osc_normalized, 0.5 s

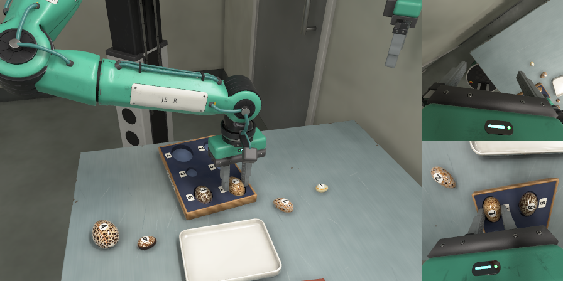R 429 -351 881, 0 0 -100, -64 -77 0, 35. L 651 -14 1108, 0 0 -100, 0 -100 0, 110. Camera 682 -893 1412, -41 71 -58, 87 50 0

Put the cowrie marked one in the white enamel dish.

[0.050, -0.178, 0.315, 0.000, 0.000, 0.000, 0.47, 0.000, -0.001, 0.000, 0.000, 0.000, 0.000, -1.00]
